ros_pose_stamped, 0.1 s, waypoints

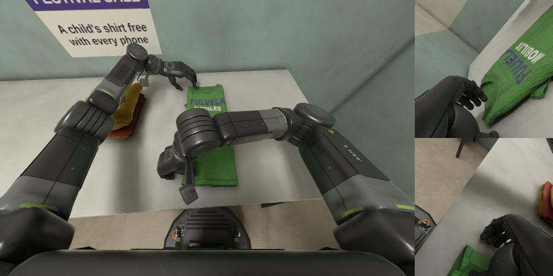R 268 80 35, 0 -21 -98, 0 98 -21, 53, tips 15 13 125, 21 81 125, 4 80 125, -12 81 121, -28 83 110. L 685 97 34, 21 -33 -92, -3 94 -35, 52, tips 15 -14 124, 21 -81 125, 4 -80 125, -13 -81 121, -28 -83 109. Base. Head 0 50. Camera 143 1 460, 52 0 -85, 0 -100 0
right_pose: {position: {x: 0.2678, y: 0.0800, z: 0.0346}, orientation: {x: -0.002, y: -0.994, z: 0.107, w: 0.002}}
right_gripper: {position: 0.0527}
right_thumb: {thumb_x: 0.0151, thumb_y: 0.0128, thumb_z: 0.1246}
right_index: {index_x: 0.0209, index_y: 0.0808, index_z: 0.1254}
right_middle: {middle_x: 0.0041, middle_y: 0.0803, middle_z: 0.1252}
right_ring: {ring_x: -0.0123, ring_y: 0.0809, ring_z: 0.1215}
right_little: {little_x: -0.0275, little_y: 0.0831, little_z: 0.1095}
left_pose: {position: {x: 0.6855, y: 0.0971, z: 0.0338}, orientation: {x: -0.031, y: 0.979, z: -0.174, w: 0.101}}
left_gripper: {position: 0.0519}
left_thumb: {thumb_x: 0.0150, thumb_y: -0.0136, thumb_z: 0.1243}
left_index: {index_x: 0.0207, index_y: -0.0807, index_z: 0.1251}
left_middle: {middle_x: 0.0041, middle_y: -0.0804, middle_z: 0.1252}
left_ring: {ring_x: -0.0126, ring_y: -0.0806, ring_z: 0.1215}
left_little: {little_x: -0.0277, little_y: -0.0826, little_z: 0.1089}
base: {forward: 0.0000, left: 0.0000, turn_left: 0.000}
head: {pan: 0.002, tilt: 0.872}

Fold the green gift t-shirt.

right_pose: {position: {x: 0.2678, y: 0.0847, z: 0.0416}, orientation: {x: -0.002, y: -0.995, z: 0.102, w: 0.001}}
right_gripper: {position: 0.0534}
right_thumb: {thumb_x: 0.0152, thumb_y: 0.0123, thumb_z: 0.1244}
right_index: {index_x: 0.0213, index_y: 0.0811, index_z: 0.1253}
right_middle: {middle_x: 0.0042, middle_y: 0.0800, middle_z: 0.1250}
right_ring: {ring_x: -0.0122, ring_y: 0.0810, ring_z: 0.1214}
right_little: {little_x: -0.0278, little_y: 0.0824, little_z: 0.1095}
left_pose: {position: {x: 0.6858, y: 0.1020, z: 0.0416}, orientation: {x: -0.030, y: 0.980, z: -0.170, w: 0.103}}
left_gripper: {position: 0.0531}
left_thumb: {thumb_x: 0.0149, thumb_y: -0.0134, thumb_z: 0.1243}
left_index: {index_x: 0.0207, index_y: -0.0814, index_z: 0.1250}
left_middle: {middle_x: 0.0040, middle_y: -0.0795, middle_z: 0.1252}
left_ring: {ring_x: -0.0127, ring_y: -0.0808, ring_z: 0.1215}
left_little: {little_x: -0.0278, little_y: -0.0825, little_z: 0.1091}
base: {forward: -0.0002, left: -0.0003, turn_left: 0.000}
head: {pan: 0.005, tilt: 0.872}
